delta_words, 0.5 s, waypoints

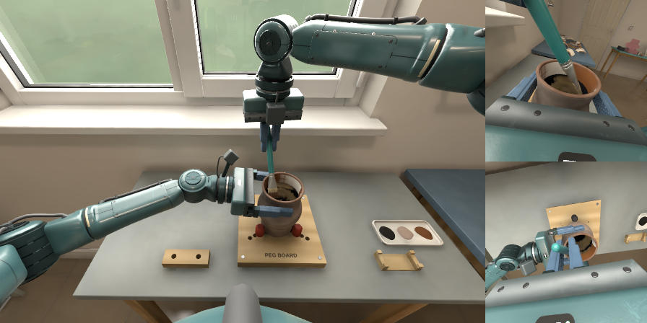R 59 269 379, 1 100 0, 100 -1 7, 11. L 96 368 320, 99 12 -1, -1 0 -100, 93. Base. Head 0 40. Camera 518, 0 64 77, 100 0 0

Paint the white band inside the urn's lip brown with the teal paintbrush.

R right 64 away 6 cw 50 tipleft 1 close 11 L right 0 tipaway 0 close 10 B500500500 E499500
